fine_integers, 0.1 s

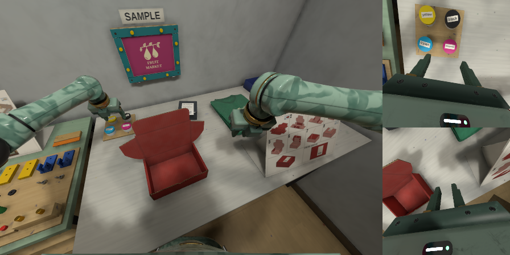R 438 -170 1034, 31 0 -95, 1 -100 0, 26. L 622 381 944, 29 8 -95, 21 -98 -2, 72. Base. Head 0 47. Camera 145 0 1376, 69 0 -73, 0 -100 0
43786,-16975,103436,-31030,-134,-4907,2620,62169,38114,94433,-30413,-3162,-4717,7247,0,0,0,-16,8158

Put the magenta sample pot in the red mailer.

43829,-16995,103397,-31029,-134,-4899,2620,64218,37915,91871,-30411,-3148,-4721,7247,-14,-7,-5,-26,8148
